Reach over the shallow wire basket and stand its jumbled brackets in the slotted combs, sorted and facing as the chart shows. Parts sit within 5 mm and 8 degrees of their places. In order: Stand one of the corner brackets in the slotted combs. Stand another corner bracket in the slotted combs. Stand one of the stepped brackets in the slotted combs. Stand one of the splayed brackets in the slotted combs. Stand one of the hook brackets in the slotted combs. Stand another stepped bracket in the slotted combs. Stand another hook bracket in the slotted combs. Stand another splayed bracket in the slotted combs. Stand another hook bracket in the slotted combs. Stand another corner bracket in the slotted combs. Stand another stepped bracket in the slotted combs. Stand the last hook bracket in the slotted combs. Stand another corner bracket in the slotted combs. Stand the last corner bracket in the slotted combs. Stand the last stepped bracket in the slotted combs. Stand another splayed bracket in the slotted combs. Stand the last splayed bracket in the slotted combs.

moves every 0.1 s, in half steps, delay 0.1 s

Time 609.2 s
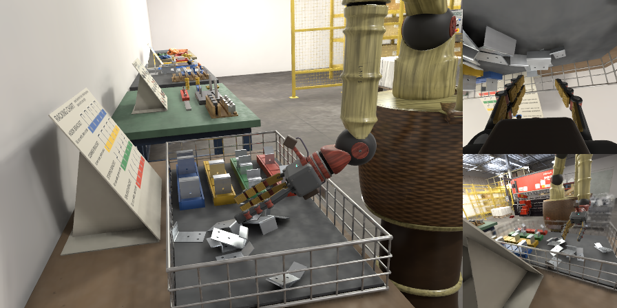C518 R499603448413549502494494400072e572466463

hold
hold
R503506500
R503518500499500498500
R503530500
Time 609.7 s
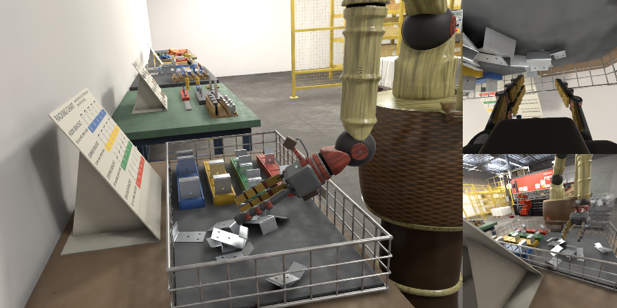C518 R499604448413550502494493400072e572466463

R502532499498500501500
R504532499
R504528499500500500460
R503516500500500500460
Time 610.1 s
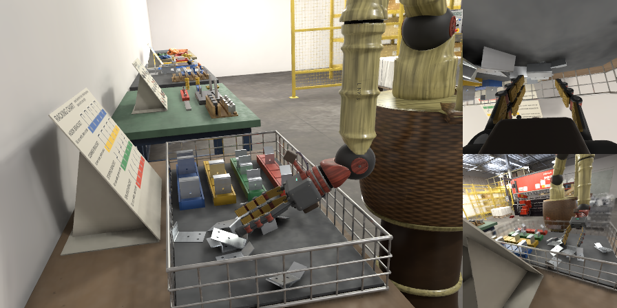C518 R499612448413550502494493400072e570473460

R501508502500500500460
R501502502
hold
R504496502500500500460
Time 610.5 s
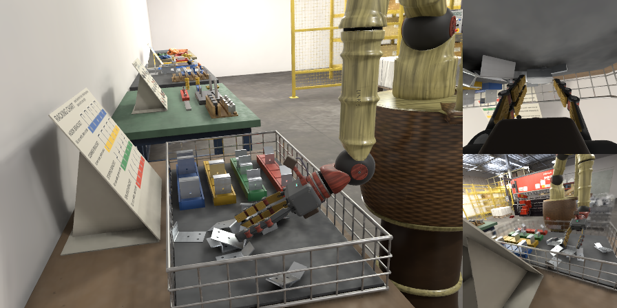C518 R499614447413550502494493400062e569476460

R503496500500500500460
R503496500500500500490
R501496502500500500490
R501496502498500501490
hold
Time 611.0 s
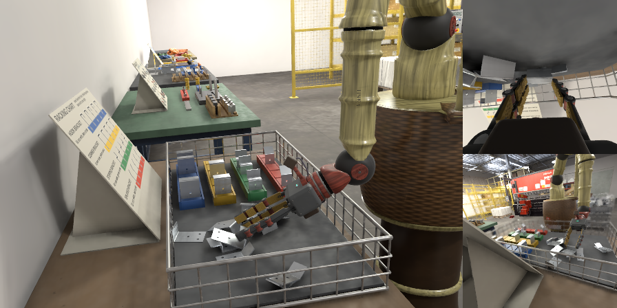C518 R499614447413550502494493400055e569476460

R501496502500500500500
hold
hold
hold
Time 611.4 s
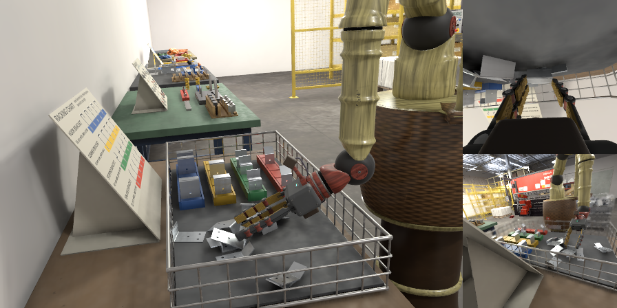C518 R499614447413550502494493400055e569476460

R504488502
R501476504
R494450512502506503500
R484432531508516504500
R466432570518538504500
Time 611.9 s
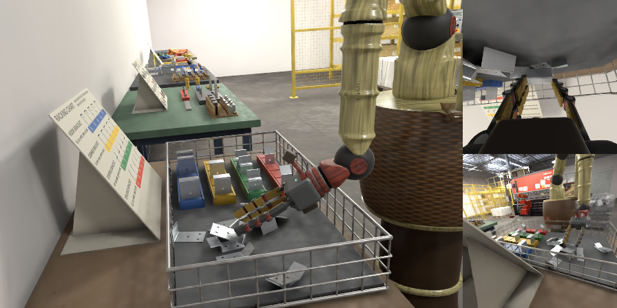C518 R498610449413549503493493400055e570472461

R452444607527558505500
R455456627532570498500
R466462631530576489500
R482462629524576481500
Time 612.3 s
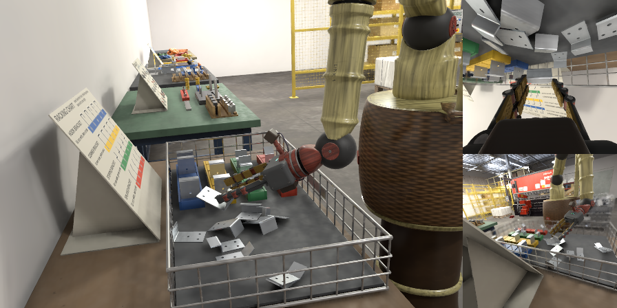C518 R489598468421545542458510410055e566467463

R496460623519576475500
R507462612510574467500
R511466598500572462500
R516472584491568459500
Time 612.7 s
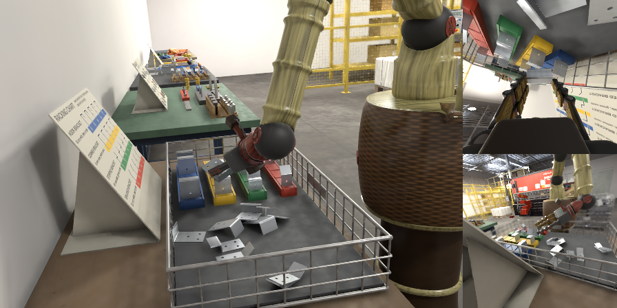C518 R486591493464547580422532446055e553467471

R516478572481566456500
R514482560469562458500
R508484549460560463500
R503484539451554467500
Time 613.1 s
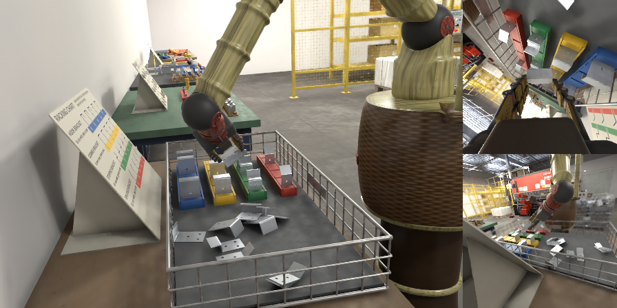C518 R488586509520560577417553480055e540467487

R495484529443550473500
R485482522437546481500
R474482518432544488500
R462484517429538497500
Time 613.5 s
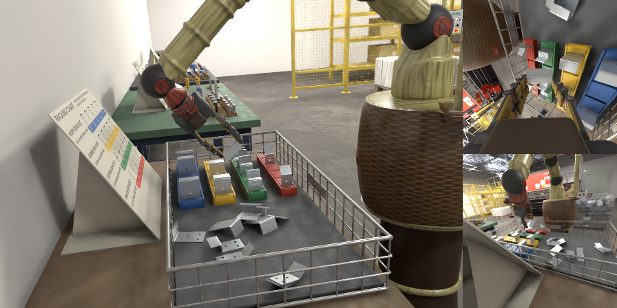C518 R486584515556575536424563486055e531468509

R452486517427536507500
R444490519428534519500
R436502525427530527500
R430526530432528536500
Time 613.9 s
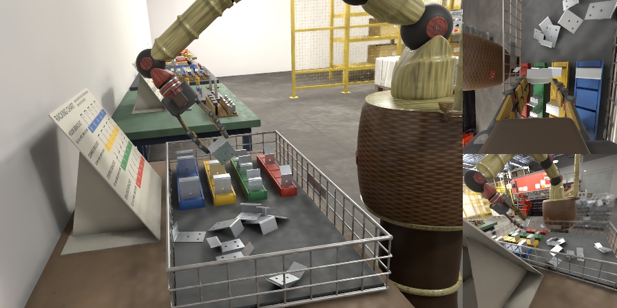C518 R476582518555581479417551477055e528469531

R427550537435528541500
R431566539447524542500
R443568537458520541500
R464548526474514528500
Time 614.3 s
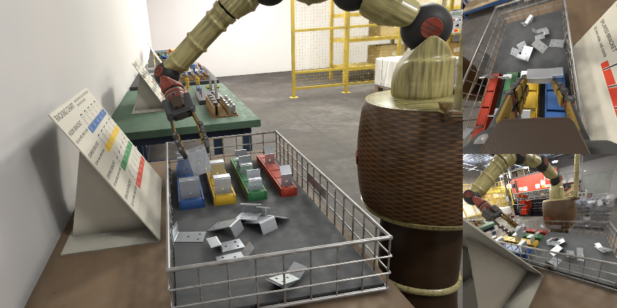C518 R461591525527572436404516477055e527480552

R484526515486510518500
R495506507
R501500502
hold
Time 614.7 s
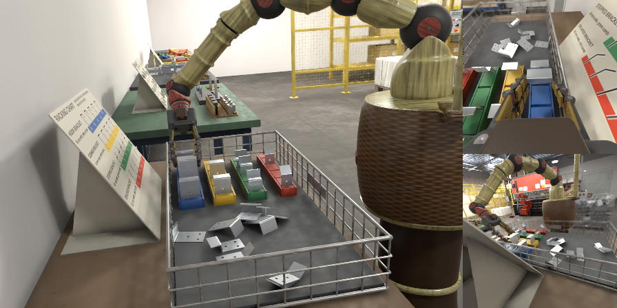C518 R456599529512566425401499483055e527486558

R501498502
hold
hold
R506496501
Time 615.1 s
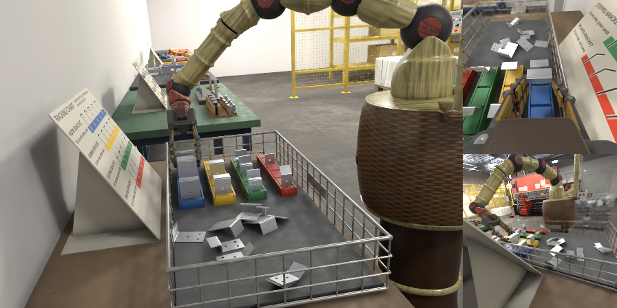C518 R455599529512566426401499483055e527487558

hold
hold
hold
R503502500
R503508500497498500500
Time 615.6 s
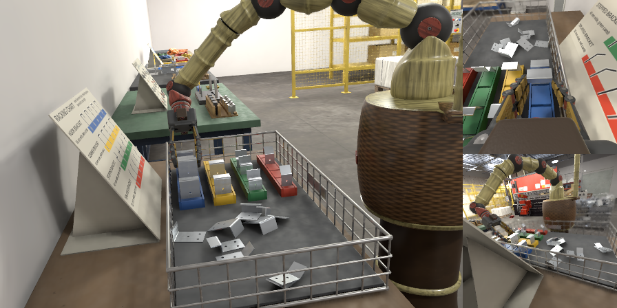C518 R456599529512566426401499483055e527487558

R503514500
R501518502
R501522502
R504524502
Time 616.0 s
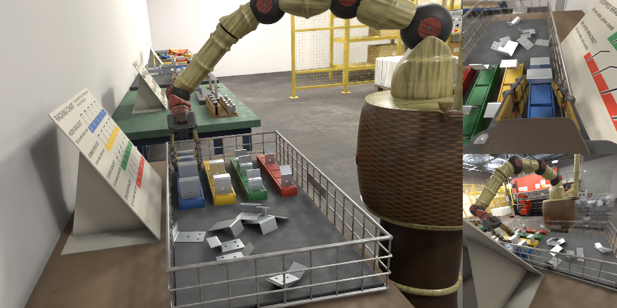C518 R455603529513565425402500482055e526491559

R506522501
R503514500
R503504500
hold
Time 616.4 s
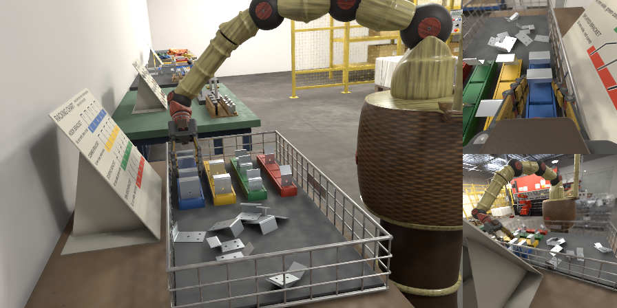C518 R456608529513565425402500482055e525495559

hold
R503496500500500500511
hold
hold
hold
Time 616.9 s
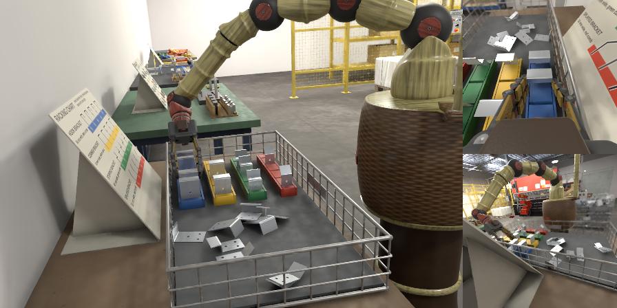C518 R455608529513565425402500482055e525495559

hold
hold
hold
hold
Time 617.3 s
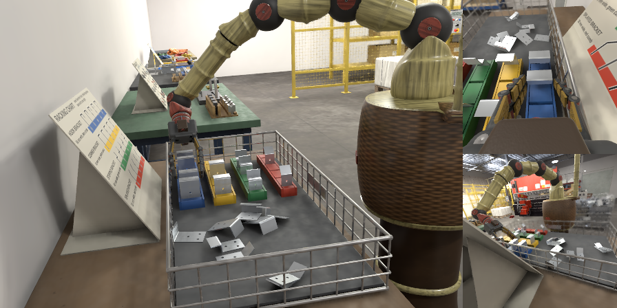C518 R455608529513565425402500482066e525495559

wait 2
R504488502
R504476502
R503448500
R504426489505502496460
